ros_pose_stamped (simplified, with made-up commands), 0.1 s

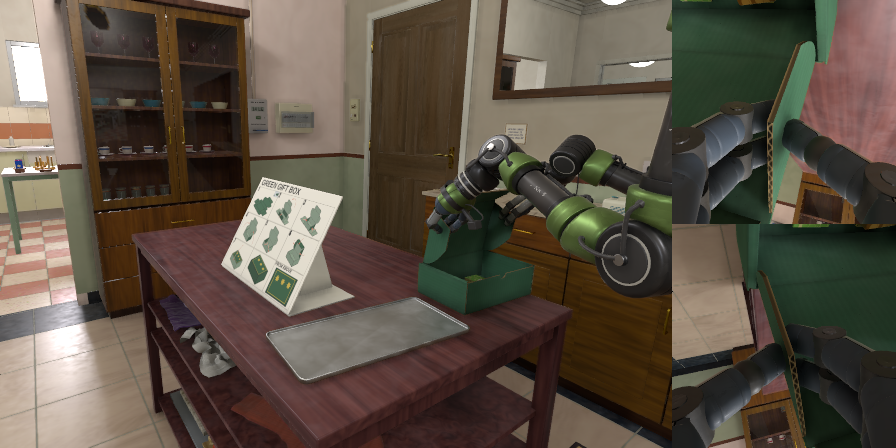R 563 -121 186, 61 27 -74, -21 96 18, 0, tips 0 -6 144, 12 7 146, -12 9 146. L 570 119 187, 60 -30 -74, 26 95 -18, 0, tips 0 6 144, 12 -8 146, -12 -7 146. Base. Camera -118 848 431, 83 -51 -24, -53 -85 1
right_pose: {position: {x: 0.5628, y: -0.1214, z: 0.1856}, orientation: {x: -0.069, y: 0.930, z: 0.123, w: 0.339}}
right_gripper: {position: 0.0000}
right_thumb: {thumb_x: 0.0000, thumb_y: -0.0057, thumb_z: 0.1436}
right_index: {index_x: 0.0115, index_y: 0.0067, index_z: 0.1462}
right_middle: {middle_x: -0.0115, middle_y: 0.0091, middle_z: 0.1460}
left_pose: {position: {x: 0.5704, y: 0.1187, z: 0.1867}, orientation: {x: 0.093, y: 0.929, z: -0.130, w: 0.333}}
left_gripper: {position: 0.0000}
left_thumb: {thumb_x: 0.0000, thumb_y: 0.0060, thumb_z: 0.1439}
left_index: {index_x: 0.0115, index_y: -0.0076, index_z: 0.1463}
left_middle: {middle_x: -0.0115, middle_y: -0.0075, middle_z: 0.1462}
base: {forward: 0.0000, left: 0.0000, turn_left: 0.000}

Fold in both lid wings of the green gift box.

right_pose: {position: {x: 0.5487, y: -0.1110, z: 0.1753}, orientation: {x: -0.021, y: 0.903, z: 0.131, w: 0.409}}
right_thumb: {thumb_x: 0.0000, thumb_y: 0.0171, thumb_z: 0.1298}
right_index: {index_x: 0.0115, index_y: -0.0140, index_z: 0.1350}
right_middle: {middle_x: -0.0115, middle_y: -0.0119, middle_z: 0.1350}
left_pose: {position: {x: 0.5559, y: 0.1096, z: 0.1755}, orientation: {x: 0.047, y: 0.903, z: -0.136, w: 0.406}}
left_thumb: {thumb_x: 0.0000, thumb_y: -0.0182, thumb_z: 0.1295}
left_index: {index_x: 0.0115, index_y: 0.0126, index_z: 0.1354}
left_middle: {middle_x: -0.0115, middle_y: 0.0138, middle_z: 0.1345}
